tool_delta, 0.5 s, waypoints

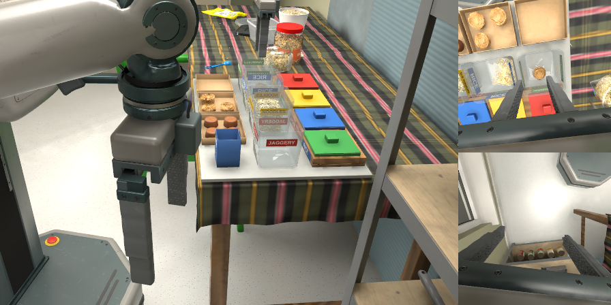R -67 362 401, 0 100 0, 17 0 99, 128. L 117 444 1346, 0 100 0, -10 0 99, 52. Base. Camera 607, 2 52 85, 100 -4 0

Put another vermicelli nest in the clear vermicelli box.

R500500500 L606396528500501500500 B500500500
